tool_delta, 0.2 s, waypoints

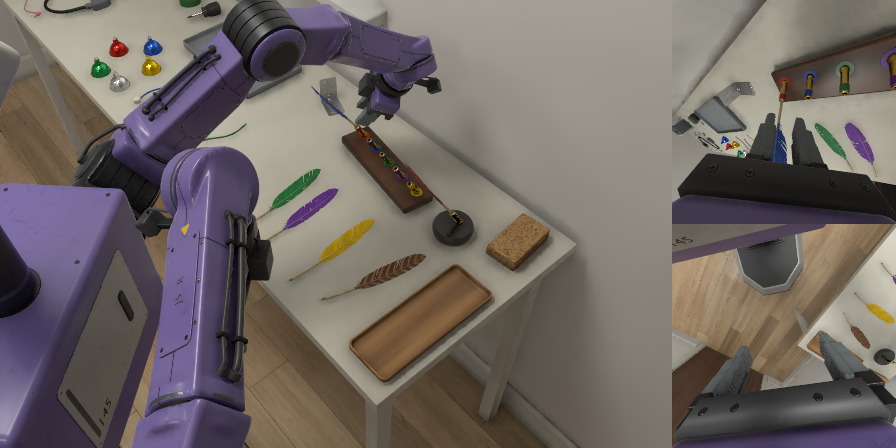R -141 661 442, 0 100 0, 10 0 99, 94. L 23 848 1025, -39 85 36, -10 35 -93, 26. Camera 965, -3 76 65, 100 4 0

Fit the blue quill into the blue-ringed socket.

R500499500 L498493505499499498500
